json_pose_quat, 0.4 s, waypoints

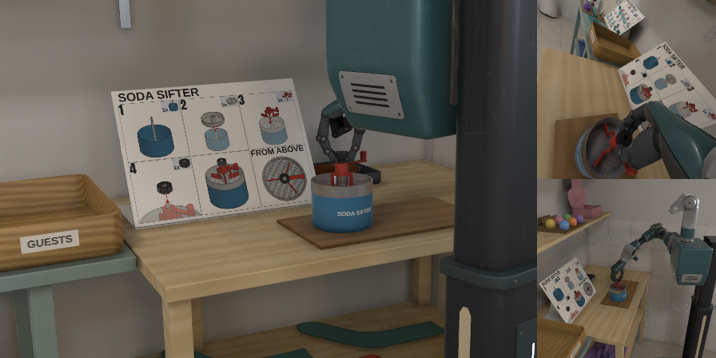R 426 -204 152, -1 1 -100, 84 54 0, 20, tips 16 28 124, 24 62 126, 6 63 125, -10 43 56, -22 42 51. Base. Camera -696 827 466, 77 -59 -23, -61 -79 -3
{"arm": {"position": [0.426, -0.204, 0.152], "rotation": [0.006, -0.478, -0.878, -0.002], "gripper": 0.020, "thumb": [0.016, 0.028, 0.124], "index": [0.024, 0.062, 0.126], "middle": [0.006, 0.063, 0.125], "ring": [-0.010, 0.043, 0.056], "little": [-0.022, 0.042, 0.051]}, "base": [0.000, 0.000, 0.000]}

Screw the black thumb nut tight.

{"arm": {"position": [0.425, -0.204, 0.152], "rotation": [0.005, -0.744, -0.668, 0.002], "gripper": 0.006, "thumb": [0.017, 0.042, 0.120], "index": [0.022, 0.052, 0.123], "middle": [0.006, 0.056, 0.122]}}
